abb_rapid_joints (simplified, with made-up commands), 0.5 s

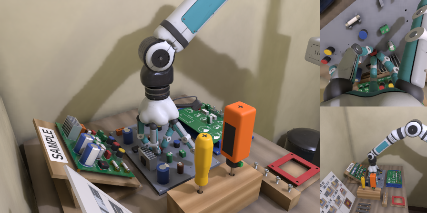R joints -5 56 77 0 47 -24, 696 62 21, 0 0 -100, 88 48 0, 16, tips 0 -16 147, 112 -36 130, 10 13 147, -10 13 147, -112 -36 130. Torso joints 714. Base. Camera 790 604 420, -16 -88 -45, -98 19 -3
MoveAbsJ [-5.4,55.6,77.0,0.3,47.4,-23.5], v10, fine, tool0;
g_MoveTo 16.4;
Set_thumb [0.0,-16.2,146.6];
Set_index [111.7,-36.2,130.3];
Set_middle [9.6,12.8,147.3];
Set_ring [-9.5,13.4,147.1];
Set_little [-112.0,-36.3,130.0];
Set_torso [714.4];
Set_base [0.0,0.0,0.0];

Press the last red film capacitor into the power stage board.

MoveAbsJ [-5.4,55.9,77.0,0.3,47.0,-23.6], v10, fine, tool0;
g_MoveTo 0.0;
Set_thumb [0.0,-8.0,143.7];
Set_middle [2.9,4.5,143.7];
Set_ring [-3.9,5.6,144.0];
Set_little [-111.8,-36.4,130.2];
Set_base [-0.2,0.1,0.0];
